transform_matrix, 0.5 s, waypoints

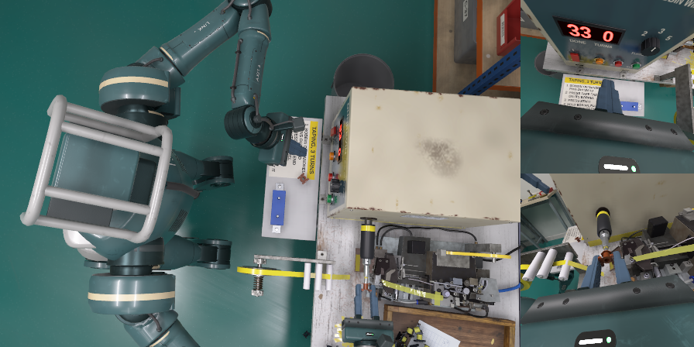R 564 -227 869, 7 94 -34, 100 -8 0, 23. L 408 100 948, 62 -13 -77, -19 -98 1, 0. Base. Camera 315 -126 2012, 0 16 -99, 100 -1 0
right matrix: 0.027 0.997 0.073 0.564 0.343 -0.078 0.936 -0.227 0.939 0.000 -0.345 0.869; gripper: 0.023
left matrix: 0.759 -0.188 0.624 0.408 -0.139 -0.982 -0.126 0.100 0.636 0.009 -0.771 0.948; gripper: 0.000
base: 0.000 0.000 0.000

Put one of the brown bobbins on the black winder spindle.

right matrix: 0.026 0.997 0.070 0.565 0.342 -0.075 0.937 -0.212 0.939 0.000 -0.343 0.869; gripper: 0.017
left matrix: 0.759 -0.188 0.624 0.407 -0.139 -0.982 -0.127 0.100 0.636 0.009 -0.771 0.948
